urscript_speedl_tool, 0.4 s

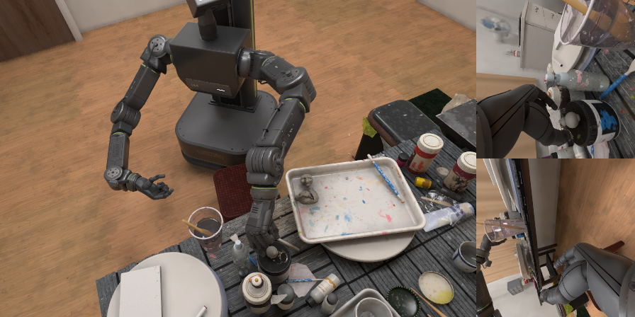R -309 874 602, 88 -47 10, 43 69 -58, 28, tips 13 12 105, 12 67 105, 5 37 62, -9 34 55, -18 33 50. L 17 735 318, 41 82 -40, 65 5 76, 27, tips 13 -12 105, 13 -67 106, 6 -36 62, -9 -34 55, -18 -33 50. Camera 859, -6 78 62, 100 8 0

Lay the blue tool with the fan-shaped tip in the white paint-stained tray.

speedl(in_tool([0.000, 0.000, 0.000, 0.00, 0.00, 0.00]), a=5) # right
rq_move(167) # right
set_thumb([0.000, 0.000, 0.000]) # right
set_index([0.000, 0.000, 0.000]) # right
set_middle([0.000, 0.000, 0.000]) # right
set_ring([0.000, 0.000, 0.000]) # right
set_little([0.000, 0.000, 0.000]) # right
speedl(in_tool([-0.028, -0.002, -0.061, 0.00, 0.00, 0.00]), a=5) # left
rq_move(169) # left
set_thumb([0.000, 0.000, 0.000]) # left
set_index([0.000, 0.000, 0.000]) # left
set_middle([0.000, 0.000, 0.000]) # left
set_ring([0.000, 0.000, 0.000]) # left
set_little([0.000, 0.000, 0.000]) # left
